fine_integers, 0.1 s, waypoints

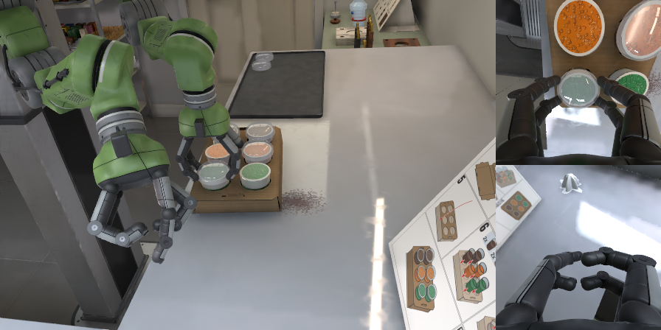R 411 -529 181, 35 -61 -71, -87 -50 0, 0, tips 0 0 147, 18 11 108, -18 11 108, -18 -11 108. L 388 -207 76, 0 0 -100, 100 10 0, 53, tips 19 35 146, 18 -34 146, -18 -34 146, -18 35 146. Base. Camera 618 -855 545, -20 80 -56, 98 17 -9
41056,-52899,18059,22496,-12989,9301,0,43,-5,14655,1842,1116,10841,-1842,1116,10817,-1842,-1127,10826,38785,-20691,7614,-21122,-23239,-70,5311,1899,3470,14633,1842,-3440,14638,-1842,-3441,14632,-1842,3503,14638,0,0,0

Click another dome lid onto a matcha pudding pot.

41071,-52894,18026,22541,-12955,9378,0,49,-9,14658,1842,1143,10863,-1842,1126,10841,-1842,-1136,10820,38762,-20628,7873,-21119,-23249,-79,3710,1799,1771,14233,1842,-940,14038,-1842,-941,14033,-1842,1003,14038,-9,11,10
